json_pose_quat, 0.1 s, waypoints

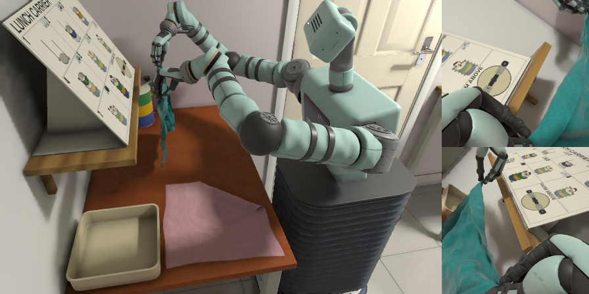R 595 -363 323, 22 16 -96, 60 75 26, 0, tips 13 31 106, 18 42 106, 4 40 107. L 595 -109 323, 45 -10 -89, -76 48 -44, 0, tips 13 -31 105, 18 -43 105, 4 -41 107. Base. Camera 574 759 753, -15 -79 -59, -98 18 1
{"right": {"position": [0.595, -0.363, 0.323], "rotation": [0.078, 0.334, 0.933, 0.113], "gripper": 0.000, "thumb": [0.013, 0.031, 0.106], "index": [0.018, 0.042, 0.106], "middle": [0.004, 0.040, 0.107]}, "left": {"position": [0.595, -0.109, 0.323], "rotation": [0.177, -0.482, 0.843, -0.160], "gripper": 0.000, "thumb": [0.013, -0.031, 0.105], "index": [0.018, -0.043, 0.105], "middle": [0.004, -0.041, 0.107]}, "base": [0.000, 0.000, 0.000]}

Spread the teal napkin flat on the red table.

{"right": {"position": [0.597, -0.363, 0.326], "rotation": [0.081, 0.333, 0.933, 0.113], "thumb": [0.014, 0.041, 0.103], "index": [0.017, 0.036, 0.104], "middle": [0.004, 0.035, 0.104]}, "left": {"position": [0.596, -0.109, 0.325], "rotation": [0.179, -0.481, 0.843, -0.162], "thumb": [0.013, -0.040, 0.103], "index": [0.018, -0.039, 0.104], "middle": [0.004, -0.036, 0.104]}}
